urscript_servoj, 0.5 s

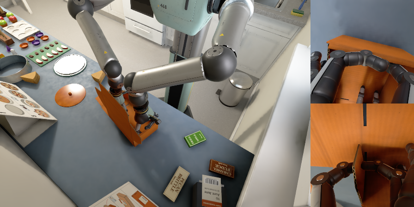R joints 83 12 -118 86 -65 -15 85, 523 -84 885, 14 -12 -98, 18 98 -10, 0, tips 0 -11 128, 23 84 142, 0 5 129, -23 77 145. L joints 87 18 -115 86 -72 -3 -25, 514 134 922, -3 14 -99, 100 -5 -4, 115, tips 0 48 144, 23 20 97, 0 -84 142, -23 -75 146. Torso joints 872. Base. Camera 817 382 1672, -48 -32 -81, -59 81 3
servoj([1.4520, 0.2064, -2.0534, 1.4998, -1.1427, -0.2563, 1.4889]) # right
rq_move(255) # right
set_thumb([0.000, -0.011, 0.128]) # right
set_index([0.023, 0.084, 0.142]) # right
set_middle([0.000, 0.005, 0.129]) # right
set_ring([-0.023, 0.077, 0.145]) # right
servoj([1.5154, 0.3196, -2.0090, 1.5093, -1.2513, -0.0440, -0.4283]) # left
rq_move(23) # left
set_thumb([0.000, 0.048, 0.144]) # left
set_index([0.023, 0.020, 0.097]) # left
set_middle([0.000, -0.084, 0.142]) # left
set_ring([-0.023, -0.075, 0.146]) # left
set_torso([0.872])
set_base([0.000, 0.000, 0.0000])

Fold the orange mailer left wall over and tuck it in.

servoj([1.4291, 0.1507, -2.0773, 1.4370, -1.1805, -0.2525, 1.5043]) # right
set_thumb([0.000, 0.007, 0.115]) # right
set_index([0.023, 0.079, 0.144]) # right
set_middle([0.000, -0.023, 0.106]) # right
set_ring([-0.023, 0.078, 0.145]) # right
servoj([1.5177, 0.3284, -2.0065, 1.5129, -1.2532, -0.0450, -0.4225]) # left
rq_move(21) # left
set_thumb([0.000, 0.050, 0.144]) # left
set_index([0.023, 0.022, 0.096]) # left
set_ring([-0.024, -0.071, 0.148]) # left
set_base([0.000, 0.000, 0.0004])
